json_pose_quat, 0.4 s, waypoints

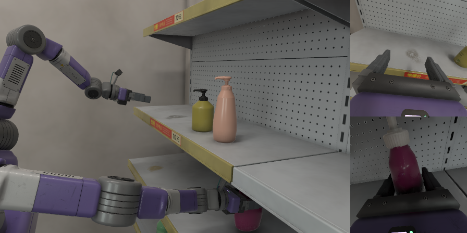R 811 -109 112, 99 2 -14, 2 -100 0, 68. L 573 381 398, 98 0 -21, 0 -100 0, 94. Camera 256 -774 534, 37 91 -18, 93 -37 1
{"right": {"position": [0.811, -0.109, 0.112], "rotation": [0.007, -0.756, -0.005, -0.654], "gripper": 0.068}, "left": {"position": [0.573, 0.381, 0.398], "rotation": [0.001, 0.777, -0.002, 0.629], "gripper": 0.094}}

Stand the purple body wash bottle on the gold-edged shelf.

{"right": {"position": [0.653, -0.110, 0.117], "rotation": [0.020, -0.756, -0.022, -0.654], "gripper": 0.062}, "left": {"position": [0.572, 0.381, 0.399]}}
